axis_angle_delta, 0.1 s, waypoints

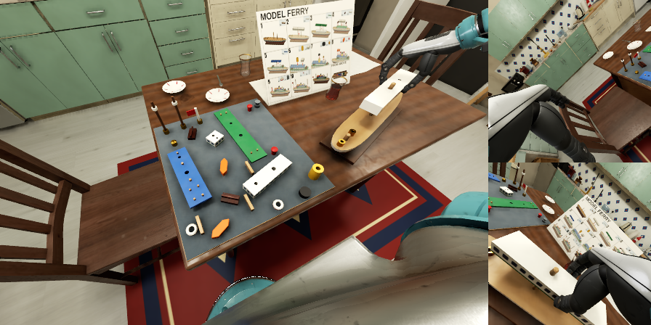R 448 -640 159, -1 2 -100, 97 26 0, 44, tips 15 17 124, 22 75 125, 5 76 125. L 417 380 400, 0 0 -100, -100 0 0, 96, tips 15 12 123, 21 -106 124, 4 -106 125. Base. Head -26 54. Camera 204 -32 437, 52 -25 -81, -43 -90 0

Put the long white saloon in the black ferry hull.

right position: 0.0 0.0 -5.6; gripper: 2.9; thumb: 0.5 3.6 -1.1; index: -0.1 -2.3 -0.6; middle: -0.1 -1.3 -0.3
left position: 0.1 -0.1 0.0
base: 0.0 0.0 0.0
head: 0.1 0.0
